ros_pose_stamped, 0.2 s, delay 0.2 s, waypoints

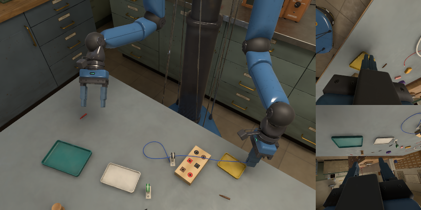R 504 -300 180, 74 18 -64, -23 97 0, 60. L 507 293 55, 26 -9 -96, 95 19 24, 3. Base. Camera 965 81 826, -62 -18 -77, -28 96 0
right_pose: {position: {x: 0.5044, y: -0.3003, z: 0.1796}, orientation: {x: -0.103, y: 0.901, z: 0.050, w: 0.419}}
right_gripper: {position: 0.0602}
left_pose: {position: {x: 0.5073, y: 0.2934, z: 0.0553}, orientation: {x: 0.636, y: 0.759, z: 0.050, w: 0.131}}
left_gripper: {position: 0.0031}
base: {forward: 0.0000, left: 0.0000, turn_left: 0.000}

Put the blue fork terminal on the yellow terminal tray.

right_pose: {position: {x: 0.5047, y: -0.2998, z: 0.1791}, orientation: {x: -0.104, y: 0.901, z: 0.049, w: 0.419}}
left_pose: {position: {x: 0.5073, y: 0.2913, z: 0.0549}, orientation: {x: 0.657, y: 0.741, z: 0.046, w: 0.133}}
left_gripper: {position: 0.0000}
base: {forward: 0.0003, left: 0.0001, turn_left: 0.000}
